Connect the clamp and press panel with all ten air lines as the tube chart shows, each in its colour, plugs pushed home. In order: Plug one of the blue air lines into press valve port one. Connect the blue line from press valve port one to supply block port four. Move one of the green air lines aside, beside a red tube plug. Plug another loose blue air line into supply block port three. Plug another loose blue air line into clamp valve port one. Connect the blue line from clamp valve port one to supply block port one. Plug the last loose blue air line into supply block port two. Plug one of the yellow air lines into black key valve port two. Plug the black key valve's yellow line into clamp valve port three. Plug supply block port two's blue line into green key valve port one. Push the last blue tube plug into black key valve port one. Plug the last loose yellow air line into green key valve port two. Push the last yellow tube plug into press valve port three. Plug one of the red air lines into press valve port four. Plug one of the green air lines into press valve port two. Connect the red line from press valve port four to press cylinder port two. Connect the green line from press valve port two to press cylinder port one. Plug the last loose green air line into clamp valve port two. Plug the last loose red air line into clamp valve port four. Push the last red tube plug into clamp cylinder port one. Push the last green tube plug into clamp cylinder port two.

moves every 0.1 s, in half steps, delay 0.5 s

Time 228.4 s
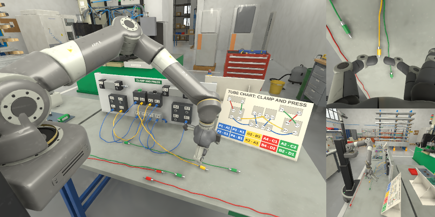C527 R543636391502600503557496582014t500480658i530624657m500517660r470625657e465507406

R493556503500498500500e509540505
R498546499e512530500
R500532500
R499516502
R500506500
hold
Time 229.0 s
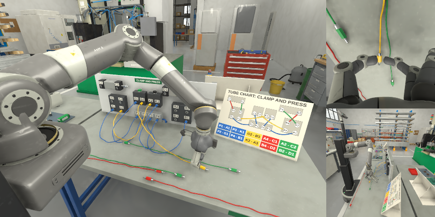C527 R541646392502600503555497583014t500480658i530624657m500517660r470625657e465513408

hold
hold
hold
hold
Rt500505500m500495500
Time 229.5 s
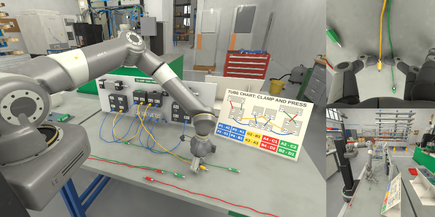C527 R541652392502600503555497583014t500480658i530624657m500517660r470625657e467518408

hold
Rm500495500
Rt500504500m500495500
Rm500495500
Rt500501499m500497498
Rt500501498i500498502m500496497r500498502
Rt500503498i500497503m500494497r500497503
R498496499t500504498
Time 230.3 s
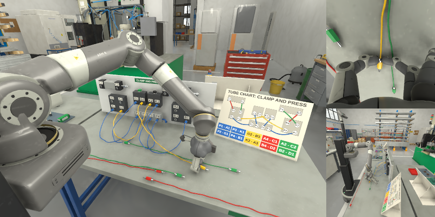C527 R541652392502600503555496583005t500484658i530624657m500513660r470625657e467518408

R498486499i500497502r500497503
R500472500t500505498i500497502m500493497r500497502
R500458500i500496503m500492496r500497502
R493442507500494500500t500505497i500493505r500499501
R482428517498484499500t500506497i500493505m500490495r500502499
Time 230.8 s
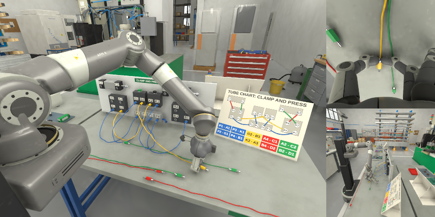C527 R541652392502600503555497583002t500485658i530623659m500511660r470623659e467518408

R471420532498470499500
R458420545499456502500t500507496i500496503m500489494r500500499
R451426552499446502500t500508496i500497502m500488493r500499501
R447432556497438501500t500508495i500497502m500487492r500496503
R447436556497434501500t500509495i500497502r500494504
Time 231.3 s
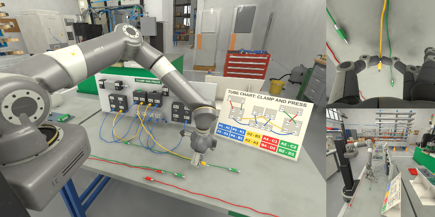C527 R540643393502600503554496584002t500486658i530617663m500511660r470615665e464511408

R448442555497434501500i500497502m500486492r500497502
R451446552496436502500i500497502m500485491r500497502
R452450555497436501500t500510494i500497502m500484490r500496503
R452456560499434502500
R450462566499434502500i500497502m500483489e454482498
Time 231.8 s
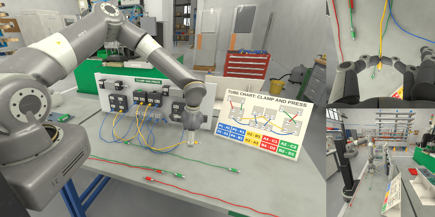C527 R529622405501600503513497599002t500486658i530610668m500511661r470616665e448495409

R456480576498436499500t500511493i500497501m500482488
R466504587498436499500
R479536583498440499500t500512493i500497501m500481488
R498564576500446500500
R510578565500458500500t500513492i500497502m500480486r500499501
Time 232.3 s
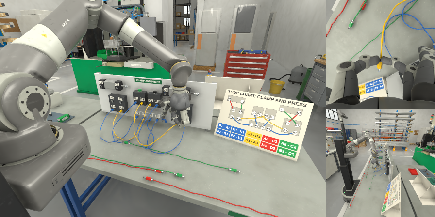C527 R515607421500600501451499587002t500486658i530606671m500511661r470609670e433484408

R514580553502476501500
R514572542503490499500i500497502m500478485r500499500
R514562534t500514491i500497502r500501499
R511548528
R509534520i500497501m500477484r500504497
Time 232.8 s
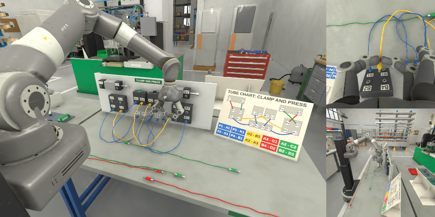C527 R508612442500600499411501545001t500486658i530602673m500511661r470608670e429491412

R504520512
R501510506
hold
hold
hold
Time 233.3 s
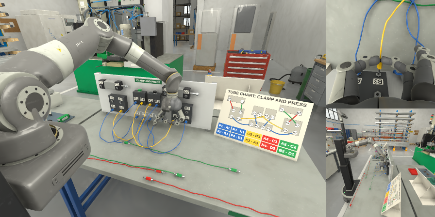C527 R511630454500600499406500534001t500486658i530598675m500511661r470604673e436508418

R500500500
hold
hold
hold
hold
